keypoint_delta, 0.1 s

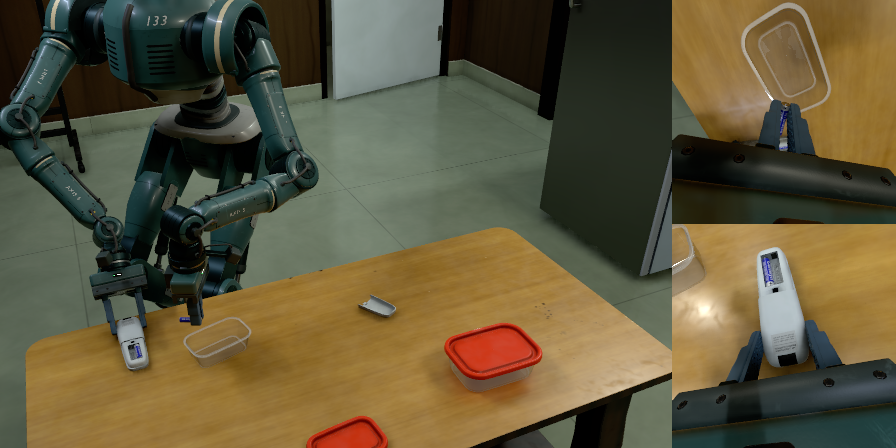R -451 868 1102, 27 70 -66, -92 0 -38, 49. L -286 796 1037, 0 100 1, -3 1 -100, 9. Base. Camera 1385, -1 50 87, 100 2 0

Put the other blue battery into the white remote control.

R500500500490500496509500504 L451498498494500507508500495
